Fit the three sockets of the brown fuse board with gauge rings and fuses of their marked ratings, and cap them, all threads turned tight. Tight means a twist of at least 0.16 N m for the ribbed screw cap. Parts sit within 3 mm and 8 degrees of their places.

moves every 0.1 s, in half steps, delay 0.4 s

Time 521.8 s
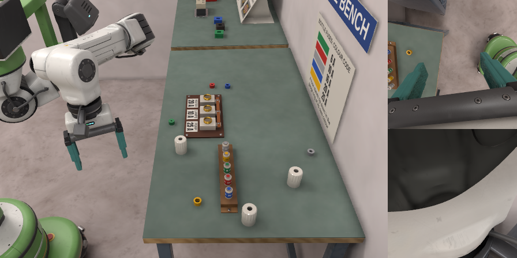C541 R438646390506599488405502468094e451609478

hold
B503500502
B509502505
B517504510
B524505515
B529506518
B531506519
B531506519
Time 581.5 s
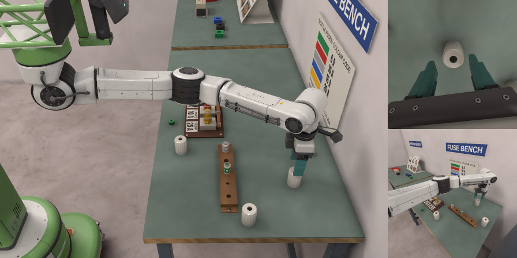C541 R569700430500600500490500401057e488643460

R502544496
R500552498
R500548500
R500540500
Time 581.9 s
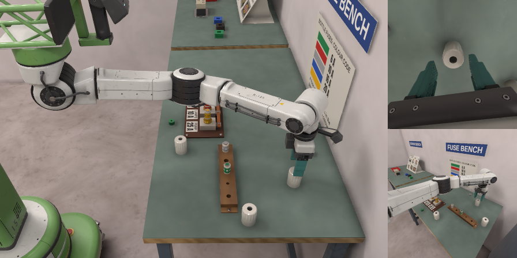C541 R569701430500600500490500401057e488644460

R500522500
hold
hold
R500500500500500500475
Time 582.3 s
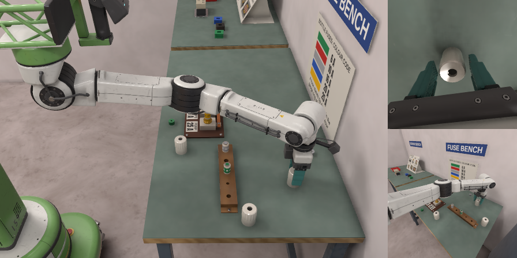C541 R569712429500600500490500401057e488648457

hold
R500498500
hold
hold
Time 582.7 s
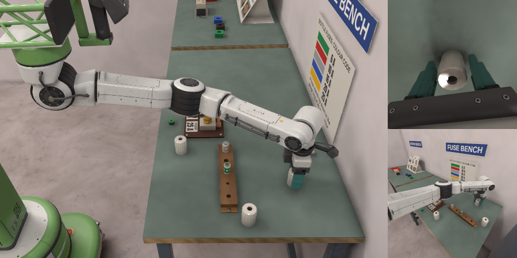C541 R569715430500600500490500401057e487650456

hold
hold
hold
hold
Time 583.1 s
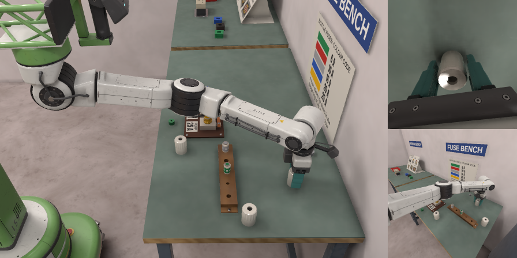C541 R569715430500600500489500401045e488650456

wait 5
R493478507500496500500
R485456517500488500500
R467448537500472500500
R449450554500458500500
R434456571500448500500
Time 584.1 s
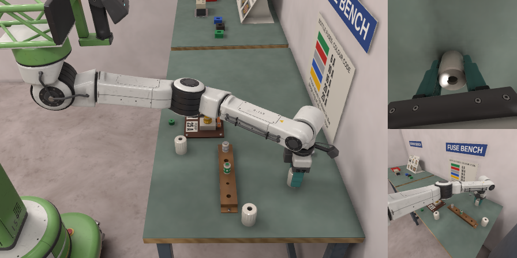C541 R569714430500600500490500401040e488650456

R427464578500442502500
R425470582500438502500
R425472582500438502500e447504602
R425472582500438502500e443472604
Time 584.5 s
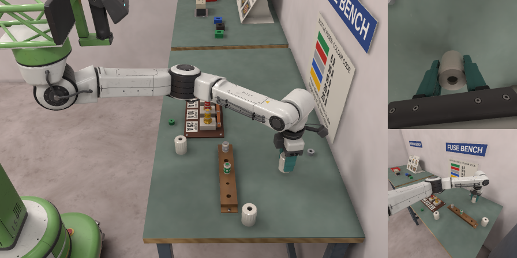C541 R561704439501600500514500401040e485649475

R425474582498438502500e437466599
R425472582498438502500e432460593
R425474580500438502500e429468582
R423474580500438502500e428484572
